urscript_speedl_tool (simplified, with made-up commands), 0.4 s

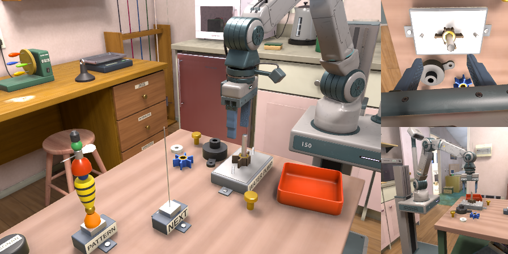R 109 313 682, -2 100 -1, -52 -1 -86, 69. Base. Camera 1395, -1 41 91, 100 3 0

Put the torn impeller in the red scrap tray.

speedl(in_tool([0.044, 0.024, 0.016, 0.00, -0.01, 0.13]), a=5)
rq_move(95)
set_base([0.000, 0.000, 0.000])
